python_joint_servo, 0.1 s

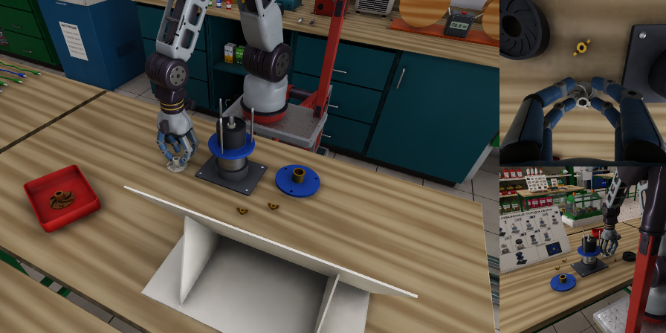R joints 14 18 130 0 32 -104, 700 -96 32, 0 0 -100, -1 100 0, 23, tips 18 -19 147, 18 20 147, -18 20 146, -18 -20 147. Torso joints 329. Base. Camera 1255 375 611, -68 -30 -66, -43 90 3
arm.servo_j([0.239, 0.315, 2.265, -0.001, 0.560, -1.821])
arm.gripper.move(0.023)
arm.move_thumb(0.018, -0.019, 0.147)
arm.move_index(0.018, 0.020, 0.147)
arm.move_middle(-0.018, 0.020, 0.146)
arm.move_ring(-0.018, -0.020, 0.147)
torso.move(0.329)
base.move(0.000, 0.000, 0.000)

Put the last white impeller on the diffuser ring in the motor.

arm.servo_j([0.240, 0.327, 2.269, -0.001, 0.543, -1.822])
arm.gripper.move(0.014)
arm.move_thumb(0.018, -0.013, 0.147)
arm.move_index(0.018, 0.015, 0.147)
arm.move_middle(-0.018, 0.015, 0.146)
arm.move_ring(-0.018, -0.015, 0.147)
